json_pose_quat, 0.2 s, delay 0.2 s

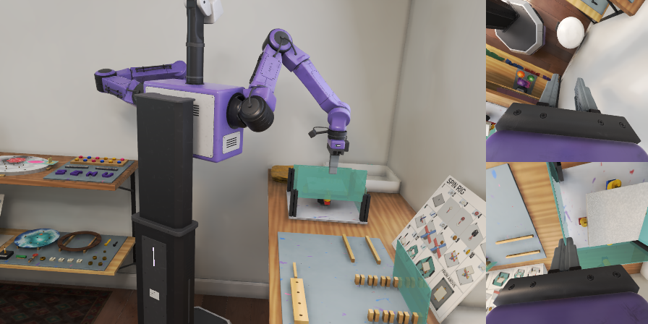R 306 -452 206, 0 0 -100, 88 47 0, 2. L 393 351 293, 0 0 -100, 71 71 0, 33. Base. Camera -1137 -930 666, 82 49 -29, 53 -85 5
{"right": {"position": [0.306, -0.452, 0.206], "rotation": [0.000, 0.515, 0.857, 0.001], "gripper": 0.002}, "left": {"position": [0.393, 0.351, 0.293], "rotation": [0.000, 0.383, 0.924, 0.002], "gripper": 0.033}, "base": [0.000, 0.000, 0.000]}

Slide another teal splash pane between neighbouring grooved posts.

{"right": {"position": [0.305, -0.451, 0.149], "rotation": [-0.002, 0.514, 0.858, 0.002], "gripper": 0.000}}
